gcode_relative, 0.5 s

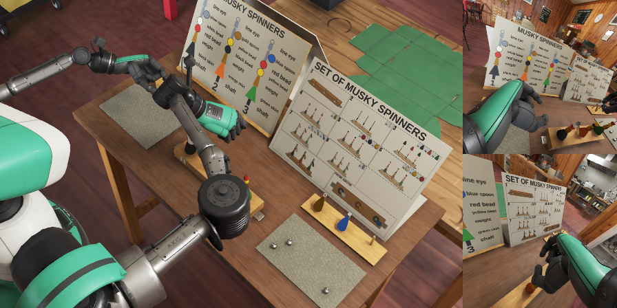R 560 11 187, 24 9 -97, 57 -82 6, 9, tips 17 30 106, 18 64 108, 7 44 74, -10 40 66, -22 39 59. L 542 257 178, 12 -86 -50, -99 -13 0, 14, tips 15 -27 124, 15 -68 126, 6 -43 74, -10 -40 66, -21 -39 60. Base. Camera -10 -590 1181, 42 43 -80, 72 -69 1

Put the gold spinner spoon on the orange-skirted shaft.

T1 G91 G1 X38.1 Y-106.9 Z0.6 A2.4 B-2.4 C-12.7 S9.2
T2 G91 G1 X0.0 Y0.0 Z0.0 A0.0 B0.0 C0.0 S14.0
